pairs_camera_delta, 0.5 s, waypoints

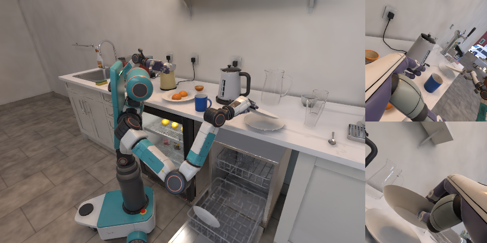R 316 -59 920, 73 29 62, 47 -87 -14, 0, tips 16 41 121, 24 54 121, 5 53 123, -12 55 119, -28 69 108. L -150 -341 1261, 33 70 -64, -94 17 -29, 93, tips 15 10 122, 21 -103 119, 4 -105 123, -13 -106 119, -28 -102 98. Camera 1232, -5 -88 -47

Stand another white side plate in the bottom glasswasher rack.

R: position x=-22 y=-2 z=-30 rotation rx=-1.7 ry=-2.8 rz=+0.4 thumb thumb_x=+4 thumb_y=+31 thumb_z=-18 index index_x=-4 index_y=-15 index_z=-6 middle middle_x=+0 middle_y=-10 middle_z=-5 ring ring_x=+0 ring_y=-3 ring_z=-1 little little_x=+0 little_y=-3 little_z=+0 | L: position x=+0 y=+0 z=+0
